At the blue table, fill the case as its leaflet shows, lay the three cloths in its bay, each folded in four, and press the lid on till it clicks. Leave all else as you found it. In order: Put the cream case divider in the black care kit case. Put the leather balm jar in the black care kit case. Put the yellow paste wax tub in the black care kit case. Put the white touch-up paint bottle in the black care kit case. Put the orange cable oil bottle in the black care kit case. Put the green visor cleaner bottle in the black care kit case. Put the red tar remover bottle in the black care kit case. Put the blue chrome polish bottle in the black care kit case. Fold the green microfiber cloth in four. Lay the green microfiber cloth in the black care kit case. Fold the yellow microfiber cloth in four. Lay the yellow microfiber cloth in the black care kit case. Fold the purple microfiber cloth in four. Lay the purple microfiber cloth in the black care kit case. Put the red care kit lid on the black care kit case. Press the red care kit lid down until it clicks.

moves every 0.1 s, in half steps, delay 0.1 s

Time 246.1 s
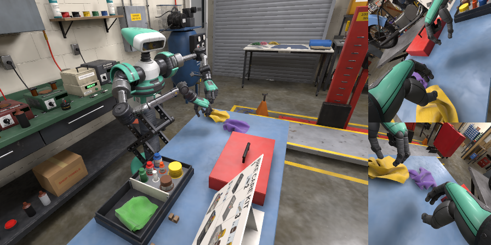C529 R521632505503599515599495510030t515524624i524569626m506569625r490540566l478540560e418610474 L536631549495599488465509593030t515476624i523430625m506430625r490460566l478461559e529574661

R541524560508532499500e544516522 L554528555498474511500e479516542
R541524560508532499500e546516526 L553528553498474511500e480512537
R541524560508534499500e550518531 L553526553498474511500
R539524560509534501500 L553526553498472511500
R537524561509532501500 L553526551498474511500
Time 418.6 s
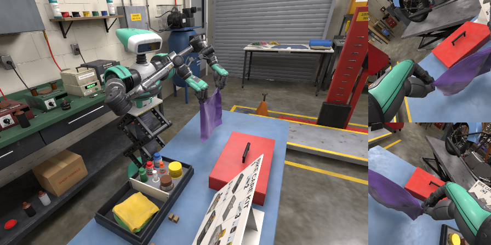C529 R517597475507599512586500449000t517540625i527548625m507549625r490543556l478542551e420585454 L545597517491599489422500563000t514459625i523452625m506453625r490457556l478458551e522549623

hold
hold
hold
hold
hold
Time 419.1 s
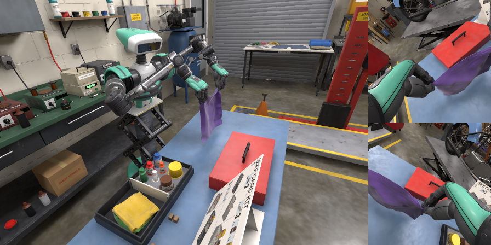C529 R517597475507599512586500449000t517540625i527548625m507549625r490543556l478542551e420585454 L545597517491599489422500563000t514459625i523452625m506453625r490457556l478458551e522549623

hold
R499506503 L498504501
R499512503 L498512501
R496520501 L497520503
R494526502 L495526504
R491534505 L491534505e501504504
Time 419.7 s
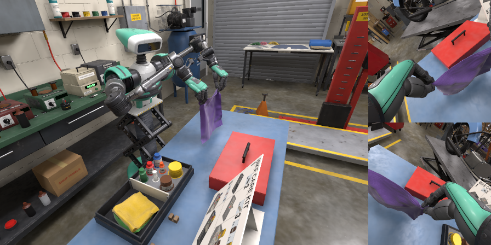C529 R517600476507599512586500449000t517540625i527548625m507549625r490543556l478542551e419586454 L545600517492599489422500562000t514459625i523452625m506453625r490457556l478458551e523550624

R488538509 L488538509e501504504
R484538510 L483538511e502506510
R479536512 L480536514
R474534516 L476534517
R473532519 L473532519
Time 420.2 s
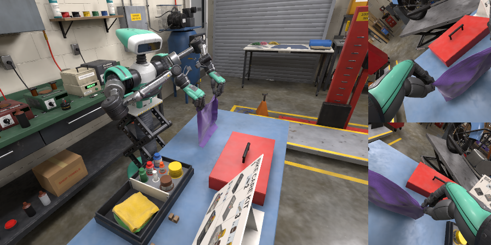C529 R513609478507599512586500449000t517540625i527548625m507549625r490543556l478542551e415591453 L542609520492599489422500563000t514459625i523452625m506453625r490457556l478458551e523552626

R473532519 L473532520
R473532519 L473532520
R473532519 L473532519
R475532518 L473534519
R473534519 L473534519e499502509
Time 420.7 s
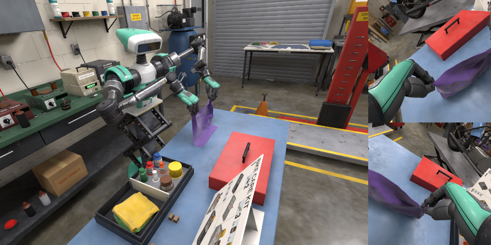C529 R506618483507599512586500449000t517540625i527548625m507549625r490543556l478542551e408595452 L534618525492599489422501562000t514459625i523452625m506453625r490457556l478458551e524555630

R472534517 L473532519
R472532517 L473530519
R473532519 L473532519
R473532519 L473532519
R475532518 L473532519
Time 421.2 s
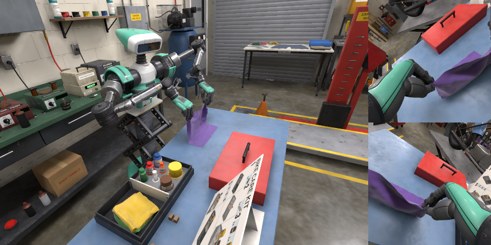C529 R498627488507599512586500449000t517540625i527548625m507549625r490543556l478542551e401598452 L527627530492599489422500563000t514459625i523452625m506453625r490457556l478458551e524557633

R478528515 L476528517
R481522511 L481522513
R486516509 L486516509
R489510506 L491510505
R495506504 L495506504
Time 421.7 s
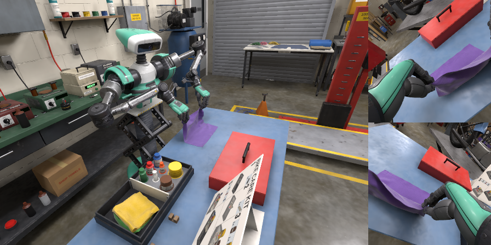C529 R493634492507599512586500449000t517540625i527548625m507549625r490543556l478542551e397600452 L521634534492599489422500563000t514459625i523452625m506453625r490457556l478458551e525560634

hold
hold
hold
hold
R505500496 L505500496
R509502490 L510502492
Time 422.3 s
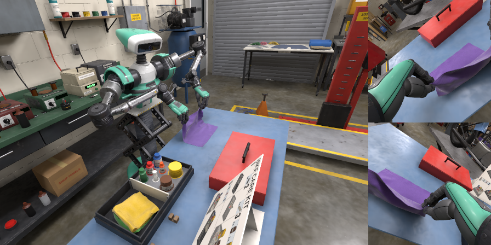C529 R492635492507599512586500449000t517540625i527548625m507549625r490543556l478542551e396600452 L521635534491599489422500563000t514459625i523452625m506453625r490457556l478458551e525560634

R517506483499498498500 L514506486e502496482
R524508478 L519508482e503496480
R529512474500498500500 L525512480500498500500e505500479
R531518474 L528516479500496500500
R532522476500498500500 L528522479500494500500
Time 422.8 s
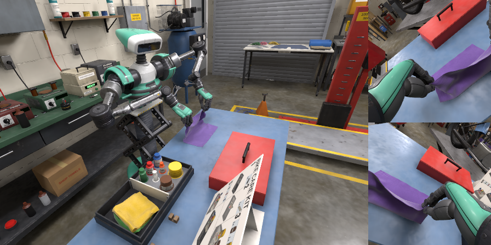C529 R498637487507599512587500451000t517540625i527548625m507549625r490543556l478542551e398601452 L526637530491599489422500562000t514459625i523452625m506453625r490457556l478458551e526560630

R532524476 L527524481500492500500
R532528476500498500500e514504503 L525526482499490498500
R530528478500496500500 L525526482499490498500
R528528479 L524528485500492500500e510524481
R525534482499498498500 L521532488500494500500e512536487
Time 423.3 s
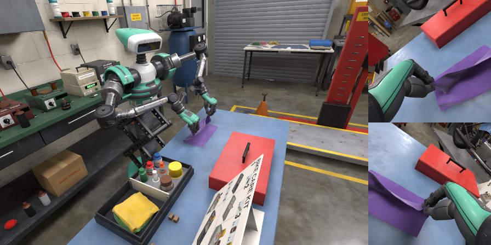C529 R507645480506599513588501453000t517540625i527548625m507549625r490543556l478542551e402603453 L533644524492599489417500556000t514459625i523452625m506454625r490457556l478458551e528562623

R522536485499498498500 L520536491
R519536487 L516536490
R517534487500498500500 L512534491
R513534489500498500500 L511532494
R512528491 L509528497
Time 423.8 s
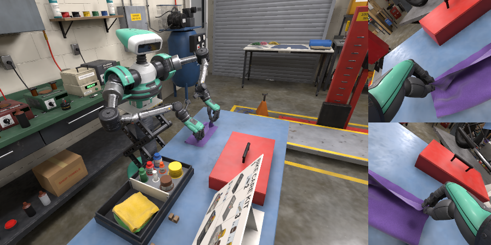C529 R512655476506599513589500455000t517540625i527548625m507549625r490543556l478542551e406607454 L538654522492599489416500554000t514459625i523452625m506454625r490457556l478458551e530570619

R510522492 L508522497
R507516495 L506516498
R503510497500498500500 L501510497
R501504497 L499506498
hold
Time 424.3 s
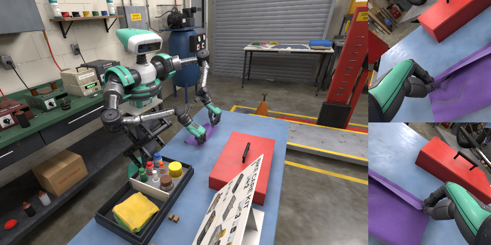C529 R514659475506599513590500456000t517540625i527548625m507549625r490543556l478542551e407609455 L539659521493599489416500554000t514459625i523452625m506454625r490457556l478458551e531573617

L500498500
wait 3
R500500500501500502500 L500498500501498502500
R502498499502500506500 L500498500502498506500
R502498499503498509500 L502498499505500509500
R504498501505498513500 L504498499509500512500e498486488
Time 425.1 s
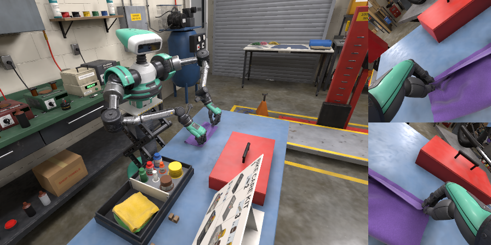C529 R514659475504599513590502456000t517540625i527548625m507549625r490543556l478542551e408609455 L539659521491599489415498553000t514459625i523452625m506454625r490457556l478458551e531573616

R504496499506498517500 L504498499512500515500
R504496499507496519500 L506498498513500517500
R504498499508496521500 L505498496513500517500
R506496498508496521500e536486506 L504498499513500517500
R504496499508496521500 L504498499513500517500
